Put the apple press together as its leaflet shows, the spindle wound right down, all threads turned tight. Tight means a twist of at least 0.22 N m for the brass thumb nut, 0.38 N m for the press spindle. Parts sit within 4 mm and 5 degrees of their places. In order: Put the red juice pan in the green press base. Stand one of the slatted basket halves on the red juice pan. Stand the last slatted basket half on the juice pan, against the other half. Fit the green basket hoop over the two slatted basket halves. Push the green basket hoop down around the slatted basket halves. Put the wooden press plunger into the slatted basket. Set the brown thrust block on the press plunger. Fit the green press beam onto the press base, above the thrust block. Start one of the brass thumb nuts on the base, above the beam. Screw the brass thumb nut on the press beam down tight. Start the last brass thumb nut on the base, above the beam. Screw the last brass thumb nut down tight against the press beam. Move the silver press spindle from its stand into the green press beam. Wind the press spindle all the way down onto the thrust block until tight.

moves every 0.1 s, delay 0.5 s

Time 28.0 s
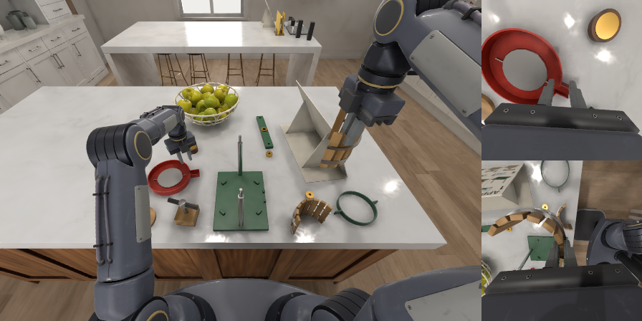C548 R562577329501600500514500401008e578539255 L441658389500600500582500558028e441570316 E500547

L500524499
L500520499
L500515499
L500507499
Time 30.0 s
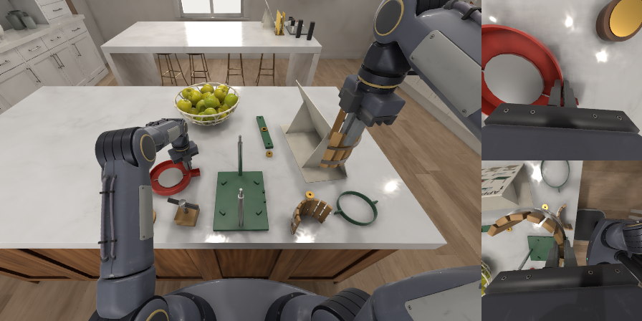C548 R562577329501600500514500401008e578539254 L442670388501600501582499557004e441575318 E500547

L499496499
L499498499499500502500
hold
hold
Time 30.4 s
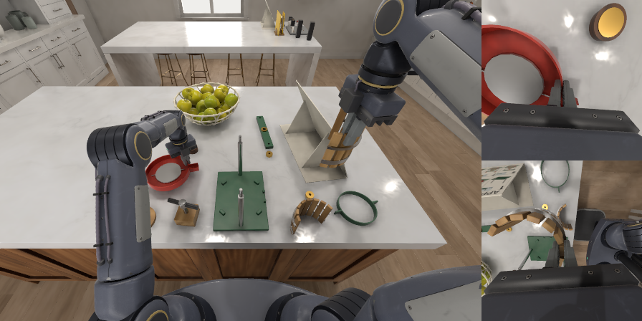C548 R562577329501600500514500401008e578539255 L442662388501600501582499557004e441571316 E500547

L503491497
L505482496
L508472495
L511465494499501501500
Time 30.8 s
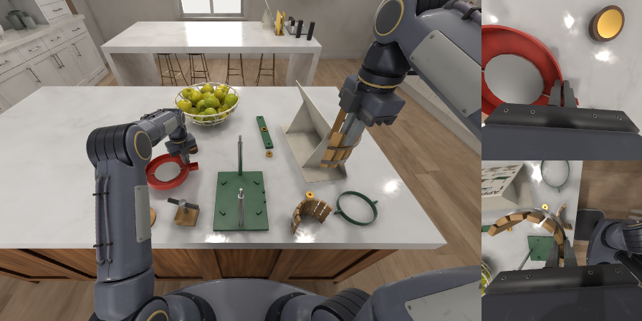C548 R562577329501600500514500401008e578539255 L441661388500600501582500557004e441571316 E500547

L514457493499502501500
L516452493
L516449492500502501500
L516448492500503501500
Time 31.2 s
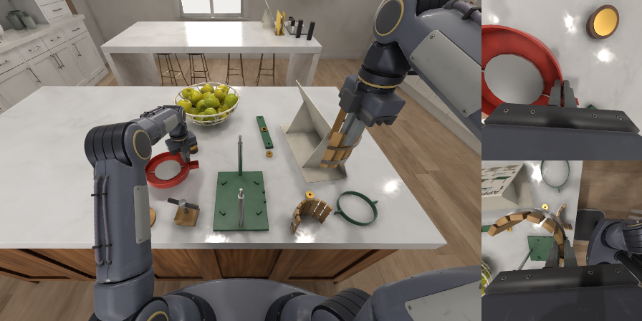C548 R562577329501600500514500401008e578539254 L443656388500600500582500557004e442569314 E500547

L516450492499503500500
L518450493499502500500
L520452491499502501500
L523453489500503501500
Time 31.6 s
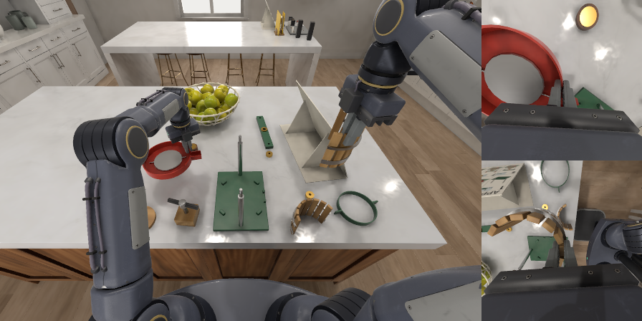C548 R562577329501600500514500401008e578539254 L449638385500600500583500555004e444562309 E500547

L527456488500503501500
L531459487499503501500
L537464485499503501500
L540470483500503500500
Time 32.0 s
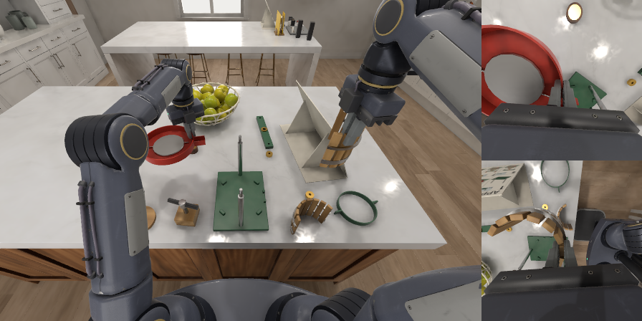C548 R562577329501600500514500401008e578539255 L457616383500600500585500552004e447557305 E500547

L543478481500503500500
L545483480499504501500
L547491480499504501500
L548497481
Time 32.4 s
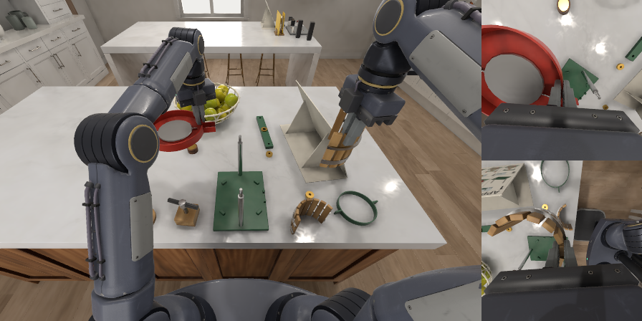C548 R562577329501600500514500401008e578539255 L470598378499600500587501548004e453555303 E500547

L547504480499502501500
L546510480499503501500
L541521483500503501500
L536530485500503501500
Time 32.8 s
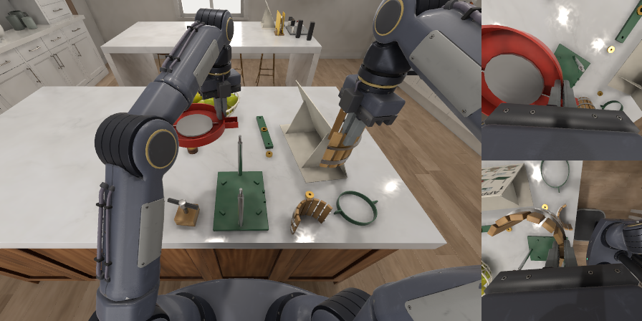C548 R562577329501600500514500401008e578539255 L489589370499600500590501544004e462554300 E500547

L525539488499503501500
L516545491
L507550494500501501500
L502550497
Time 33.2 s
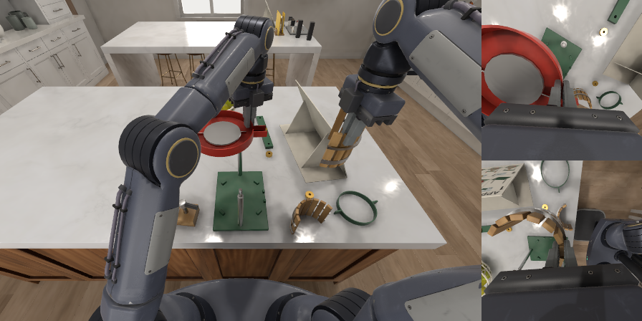C548 R562577329501600500514500401008e578539255 L510593363499600500591501541004e471554298 E500547

L499550498
L498549499499500501500
L498549499
L498546499
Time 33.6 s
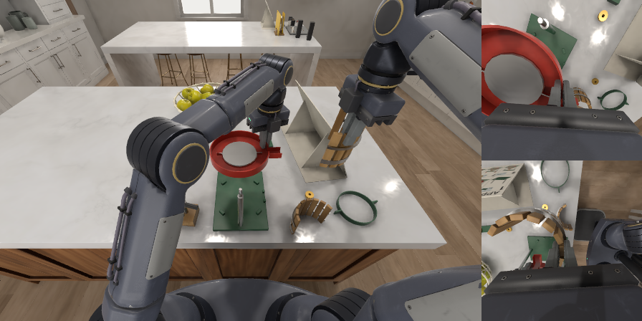C548 R561577329501600500514500401008e578539255 L521611359499600500593501538004e475554295 E500547

L498542498
L498534498
L498528498
L498523499
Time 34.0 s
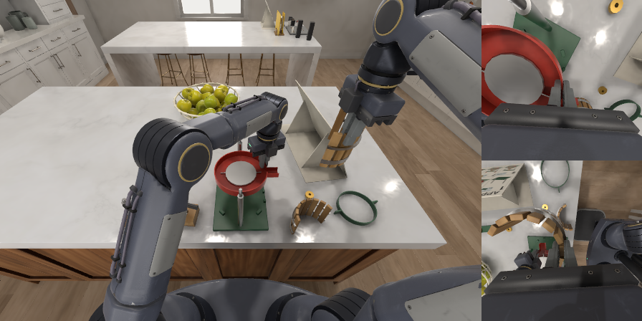C548 R562577329501600500514500401008e578539255 L521634359499600500593501537004e476555297 E500547

L498515499
L499509498
L499503498
hold
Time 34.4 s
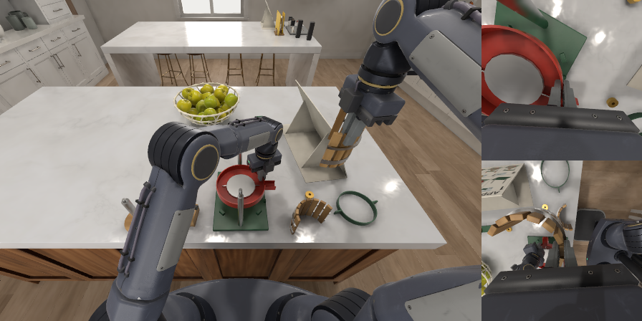C548 R562577329501600500514500401008e578539255 L521653359499600500593501537004e478560301 E500547

hold
hold
hold
L498498499
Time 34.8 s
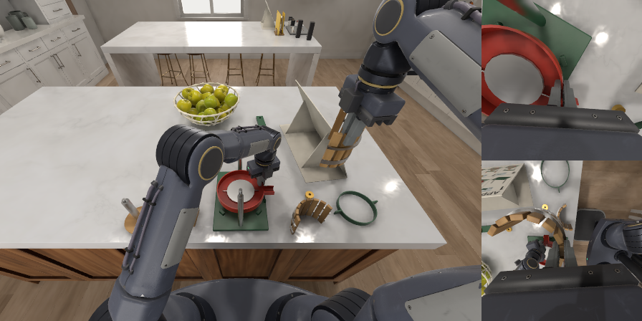C548 R562577329501600500514500401008e578539255 L521660358499600500593501537004e480563304 E500547

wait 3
L498504499
L497510499500500501500
L497511498
L498507499
L499506499
L499506499
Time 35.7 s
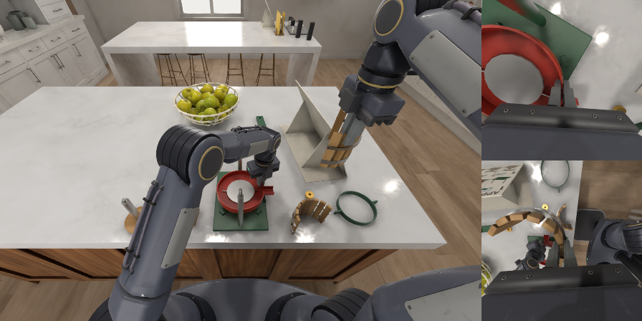C548 R562577329501600500514500401008e578539255 L521660359499600500593501537004e480563304 E500547

L499506499
L498505499
hold
hold
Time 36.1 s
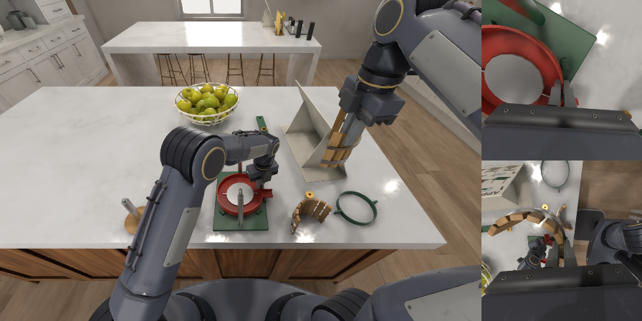C548 R562577329501600500514500401008e578539255 L520665359499600500593501537004e480565305 E500547

hold
L499500498500500500515
hold
hold
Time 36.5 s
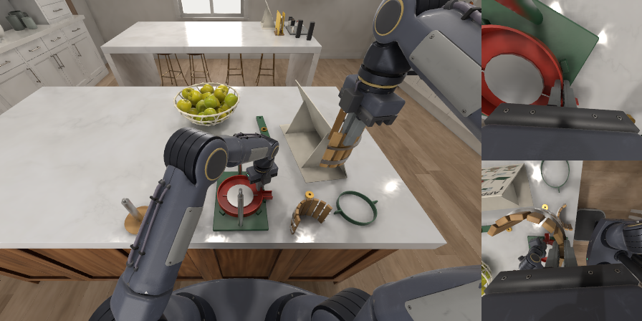C548 R561577329501600500514500401008e578539255 L520668359499600500593501537004e481566306 E500547

hold
L499499499
hold
L499493499
L499481499
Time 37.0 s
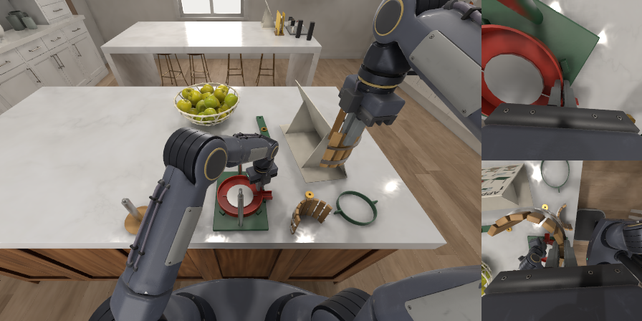C548 R562577329501600500514500401008e578539255 L520668359500600500593500537006e481566306 E500547

L498466499
L498453498
L493446497500500500533
L485445495
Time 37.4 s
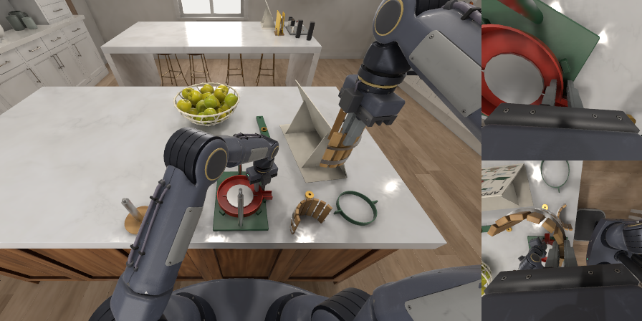C548 R562577329501600500514500401008e578539255 L520668359499600500593501537019e481566306 E500547

R495503501500497500500 L474451492
R487511505500491500500 L463461488500501500500
R479520511501483499500 L453473486
R472527515501474499500 L446483485
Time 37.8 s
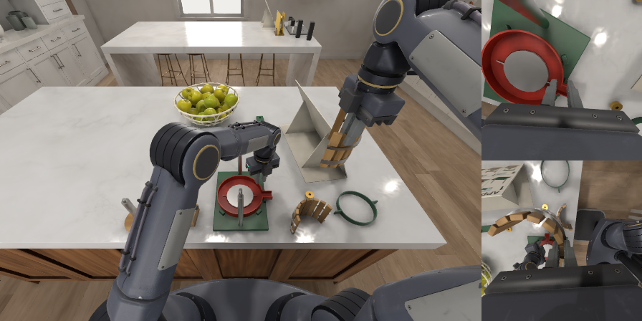C548 R561577329501600500514500401008e578539255 L520652358499600500593501537019e478561302 E500547

R471530516500469500500 L445492484500501500500
R472529516500467500500 L445497483
R473528515500467500500 L443499483
R475525514501468500500 L444499484
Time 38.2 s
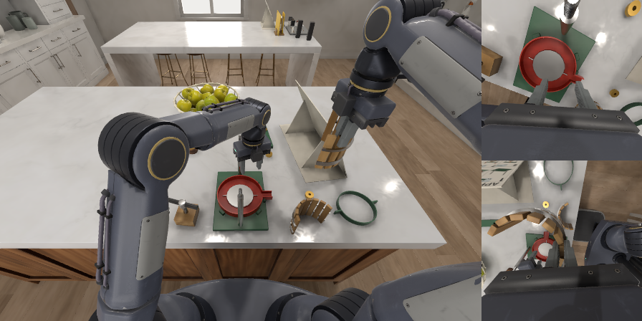C548 R558580331500600500523500403008e577539256 L507632355499600500593500536052e468550294 E500547

R476526514501466500500 L443499483500501500500
R477524513500467500500 L445500483
R477524513500468500500 L445500483
R477524514501467501500 L445499484
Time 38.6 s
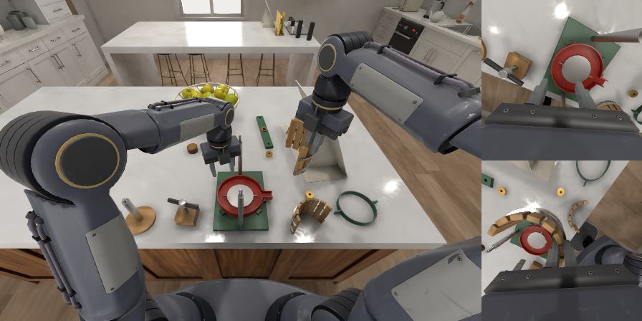C548 R546594338501600500565499424008e574539264 L484629348500600501593500536052e452542284 E500547

R476525513500467501500 L445499483
R476526514500467500500 L444499483499501500500
R475527515501467500500 L445500484
R472530516501466500500 L444500483500501501500
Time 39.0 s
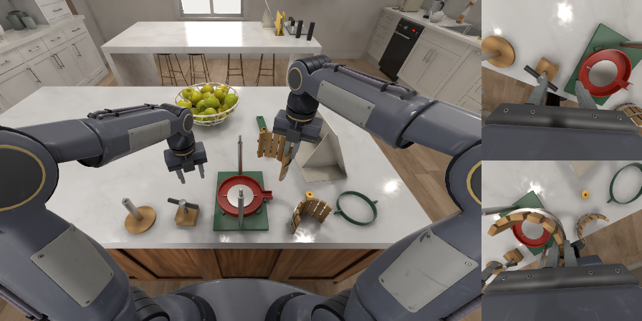C548 R536605345501600500594499465008e571540273 L459629341500600501594499535052e438539273 E500547

R474531515500469500500 L449499484
R476532514500472500500 L453499485
R483527510501481501500 L464499489
R492522505501491501500 L474499492
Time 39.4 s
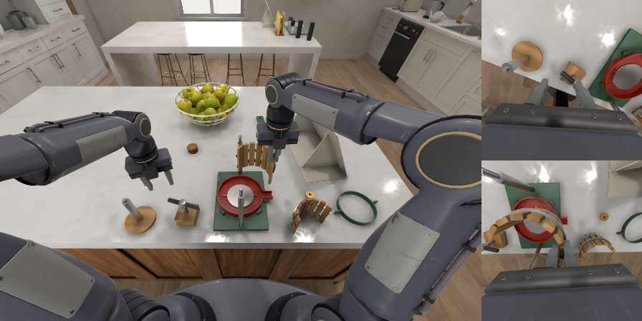C548 R525617351500600500599500514008e566544284 L435629334501600500594499534052e429539264 E500547

R499513500 L487499495
L496499497
R501500499
R501499499
